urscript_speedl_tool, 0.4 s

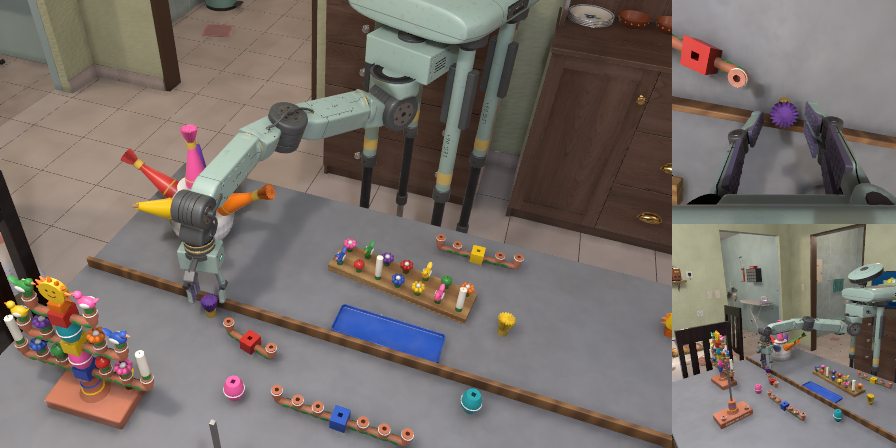R -256 1011 901, 0 100 0, -99 0 15, 53. Base. Camera 1085, 2 66 75, 100 -3 0

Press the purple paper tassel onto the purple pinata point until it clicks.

speedl(in_tool([-0.001, 0.001, 0.042, 0.00, 0.00, 0.00]), a=5)
rq_move(143)
set_base([0.000, 0.000, 0.000])
